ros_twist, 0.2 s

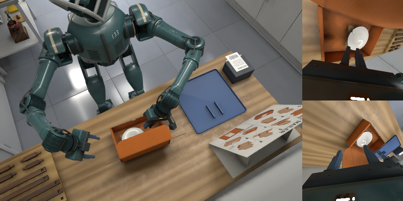R 572 -185 197, 0 42 -91, -80 55 26, 65. L 536 63 122, 1 -49 -87, 1 -87 49, 16. Base. Camera 910 -34 1121, -44 14 -89, 36 93 -3

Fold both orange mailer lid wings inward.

right_twist: {linear: {x: 0.029, y: 0.005, z: 0.000}, angular: {x: -0.01, y: 0.04, z: 0.00}}
right_gripper: {position: 0.070}
left_twist: {linear: {x: -0.004, y: 0.071, z: 0.037}, angular: {x: -0.01, y: 0.35, z: 0.57}}
left_gripper: {position: 0.056}
cmd_vel: {linear: {x: 0.000, y: 0.000}, angular: {z: 0.00}}
